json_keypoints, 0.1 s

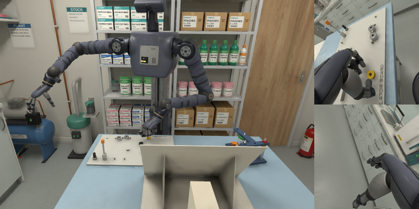R 475 -541 185, 0 0 -100, 91 -42 0, 96, tips 15 -12 123, 21 106 124, 4 106 125, -13 107 122, -28 104 102. L 315 71 24, 0 0 -100, -75 66 0, 21, tips 17 -22 107, 17 -72 107, 6 -44 74, -10 -40 66, -21 -39 59. Base. Camera 1217 436 615, -88 -30 -37, -33 94 1
{"right": {"points": [474.7, -541.0, 305.1, 422.4, -516.6, 185.0, 527.5, -565.7, 185.3], "thumb": [15.0, -12.0, 123.1], "index": [21.1, 105.7, 124.2], "middle": [4.0, 106.2, 125.3], "ring": [-12.5, 106.7, 121.6], "little": [-28.2, 104.4, 102.2]}, "left": {"points": [315.1, 70.6, 144.2, 299.6, 84.3, 24.2, 330.0, 57.2, 24.1], "thumb": [17.0, -22.0, 106.6], "index": [16.7, -71.7, 107.4], "middle": [6.0, -43.7, 74.1], "ring": [-10.1, -40.4, 66.2], "little": [-21.3, -38.8, 59.5]}, "base": [0.0, 0.0, 0.000]}

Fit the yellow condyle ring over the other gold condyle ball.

{"right": {"points": [474.7, -540.9, 305.2, 422.4, -516.5, 185.0, 527.4, -565.7, 185.3], "thumb": [14.9, -11.9, 123.1]}, "left": {"points": [314.2, 71.4, 130.1, 299.0, 85.3, 10.2, 329.3, 58.4, 10.0], "thumb": [17.4, -22.2, 107.4], "index": [16.7, -70.8, 107.3], "middle": [6.1, -43.7, 73.9], "ring": [-10.1, -40.2, 65.9], "little": [-21.1, -38.8, 59.5]}, "base": [0.1, 0.0, 0.000]}
